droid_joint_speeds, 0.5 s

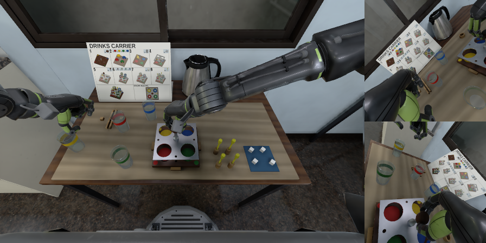R joints 115 22 -123 118 62 -34 64, 408 25 158, 0 0 -100, 64 77 0, 24, tips 17 27 125, 24 66 126, 6 66 125, -10 43 56, -22 42 51. L joints 89 90 -82 132 77 -63 31, 385 316 216, 0 0 -100, -97 25 0, 27, tips 16 -18 107, 16 -76 108, 6 -43 74, -10 -40 66, -22 -39 59. Torso joints 384. Base. Head 0 52. Camera 97 2 586, 62 0 -78, 0 -100 0

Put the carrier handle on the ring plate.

[-0.17, -0.42, 0.32, -0.02, 0.00, -1.41, 1.75, 0.90, 0.000, 0.000, 0.000, 0.000, 0.000, 0.000, 0.000, 0.000, 0.000, 0.000, 0.000, 0.000, 0.000, 0.000, 0.000, 0.00, 0.00, 0.00, 0.00, 0.00, 0.00, 0.00, 0.71, 0.000, 0.000, 0.000, 0.000, 0.000, 0.000, 0.000, 0.000, 0.000, 0.000, 0.000, 0.000, 0.000, 0.000, 0.000, 0.001, 0.000, 0.000, 0.000, 0.00, 0.00]
